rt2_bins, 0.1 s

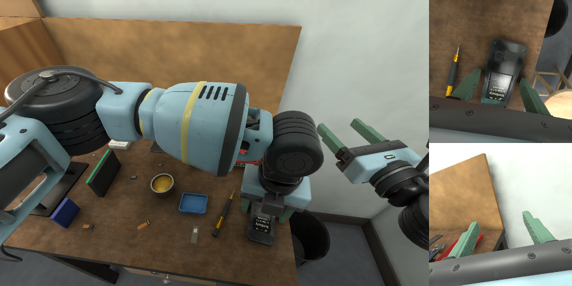R 581 -217 146, 94 34 1, 34 -94 0, 76. L 430 -70 18, 0 0 -100, -13 -99 0, 69. Base. Head 8 45. Camera 236 11 410, 70 10 -71, 14 -99 0

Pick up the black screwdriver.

0 128 128 128 128 128 128 78 128 128 136 128 128 128 95 128 128 128 128 128
